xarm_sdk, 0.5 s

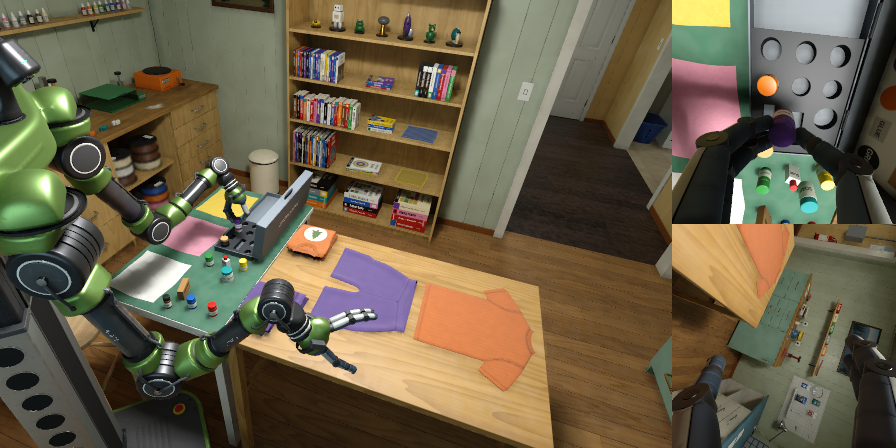R 624 -416 1120, 91 -27 -31, 38 26 89, 126, tips 0 -75 146, 12 74 147, -12 74 147. L 535 460 918, -1 -1 -100, 71 -71 0, 20, tips 0 18 145, 12 -20 147, -12 -17 146. Base. Camera 274 -916 1895, 38 72 -58, 90 -43 6
right.set_servo_cartesian([624.3, -415.6, 1120.5, 109.5, 19.6, 80.4])
right.set_gripper_position(850)
right.move_thumb(0.0, -74.8, 145.6)
right.move_index(11.5, 73.6, 146.7)
right.move_middle(-11.5, 73.6, 146.7)
left.set_servo_cartesian([535.3, 460.2, 917.7, -180.0, 0.5, 45.2])
left.set_gripper_position(132)
left.move_thumb(0.0, 18.4, 145.1)
left.move_index(11.5, -19.7, 146.8)
left.move_middle(-11.5, -16.9, 146.2)
base.move(0.0, 0.0, 0.0)

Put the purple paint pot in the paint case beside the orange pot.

right.set_servo_cartesian([624.3, -415.4, 1120.6, 109.5, 19.5, 80.3])
left.set_servo_cartesian([578.9, 538.8, 905.9, -179.9, 0.1, 45.2])
left.set_gripper_position(34)
left.move_thumb(0.0, 9.3, 142.1)
left.move_index(11.5, -9.8, 143.8)
left.move_middle(-11.5, -10.2, 144.2)
